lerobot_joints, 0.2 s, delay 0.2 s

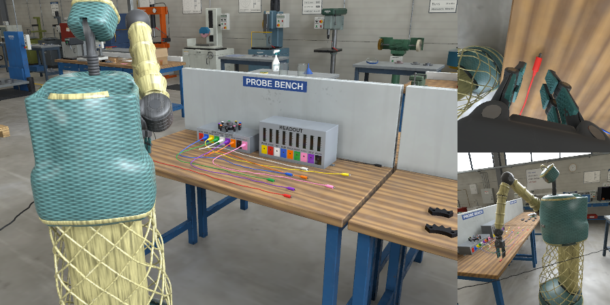R joints 136 -8 8 120 18 -12 -53, 629 -99 50, 6 6 -100, 73 -68 0, 40. Torso joints 701. Base. Camera -1618 -339 774, 94 -10 -32, -11 -99 -2
{"j1.pos": 135.9, "j2.pos": -8.5, "j3.pos": 7.5, "j4.pos": 119.7, "j5.pos": 18.2, "j6.pos": -12.2, "j7.pos": -53.4, "grip.pos": 35, "t1.pos": 701.4, "forward.pos": 0.0, "left.pos": 0.0, "turn_left.pos": 0.0}

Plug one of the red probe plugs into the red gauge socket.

{"j1.pos": 132.3, "j2.pos": -7.6, "j3.pos": 7.5, "j4.pos": 119.2, "j5.pos": 17.7, "j6.pos": -8.8, "j7.pos": -53.6, "grip.pos": 21, "t1.pos": 701.6, "forward.pos": 0.1, "left.pos": 0.0, "turn_left.pos": 0.0}
